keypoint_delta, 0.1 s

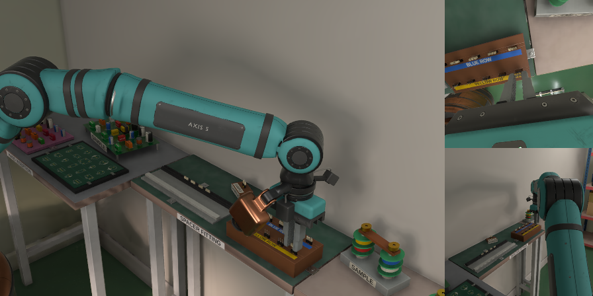R 153 695 913, 0 100 0, 68 0 -73, 14. Base. Camera 764, 0 46 89, 100 -1 0

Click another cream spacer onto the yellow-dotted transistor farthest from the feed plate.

R502506502505500496496500504 B500500500
